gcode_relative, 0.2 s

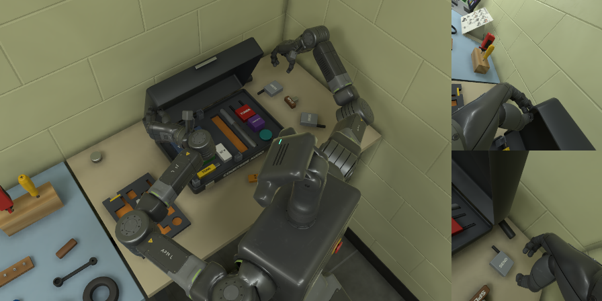R 417 -662 127, 0 0 -100, 99 -11 0, 44, tips 15 17 124, 24 76 125, 7 76 125, -10 40 66, -21 39 59. L 578 -130 260, 78 -60 -20, -60 -80 7, 0, tips 15 -40 124, 24 -55 126, 7 -55 124, -10 -42 56, -22 -42 51. Base. Camera -101 427 1268, 33 -46 -82, -81 -59 0

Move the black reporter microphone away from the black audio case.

T1 G91 G1 X0.0 Y0.0 Z0.0 A0.0 B0.0 C0.0 S43.4
T2 G91 G1 X-26.9 Y9.0 Z-13.6 A-0.8 B-3.1 C1.1 S0.0
